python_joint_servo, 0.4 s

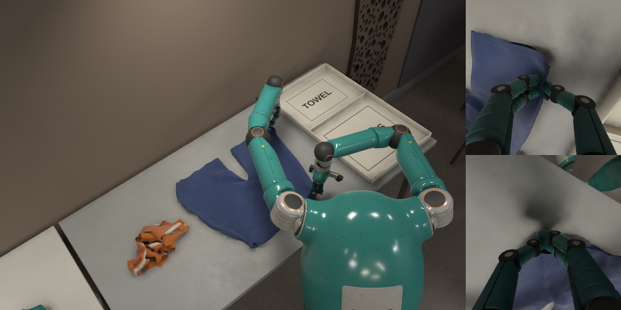R joints 113 21 -68 110 89 -96 -43, 318 98 869, 0 1 -100, -92 40 1, 0, tips 0 -2 145, 12 -2 144, -12 8 149. L joints 111 47 -72 42 -94 100 -24, 661 284 874, -11 11 -99, 72 -67 -15, 0, tips 0 6 142, 12 -10 145, -12 -11 144. Torso joints 382. Base. Camera -723 309 2367, 63 7 -77, 2 -100 -7
right.servo_j([1.981, 0.365, -1.195, 1.923, 1.557, -1.679, -0.754])
right.gripper.move(0.000)
right.move_thumb(0.000, -0.002, 0.145)
right.move_index(0.012, -0.002, 0.144)
right.move_middle(-0.012, 0.008, 0.149)
left.servo_j([1.933, 0.820, -1.251, 0.739, -1.639, 1.752, -0.410])
left.gripper.move(0.000)
left.move_thumb(0.000, 0.006, 0.142)
left.move_index(0.012, -0.010, 0.145)
left.move_middle(-0.012, -0.011, 0.144)
torso.move(0.382)
base.move(0.000, 0.000, 0.000)

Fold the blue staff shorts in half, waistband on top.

right.servo_j([2.030, 0.334, -1.150, 1.897, 1.609, -1.711, -0.988])
right.move_thumb(0.000, 0.023, 0.128)
right.move_index(0.012, -0.017, 0.135)
right.move_middle(-0.012, -0.019, 0.134)
left.servo_j([2.002, 0.858, -1.257, 0.761, -1.635, 1.846, -0.470])
left.move_thumb(0.000, -0.011, 0.132)
left.move_index(0.012, 0.006, 0.137)
left.move_middle(-0.012, 0.006, 0.137)
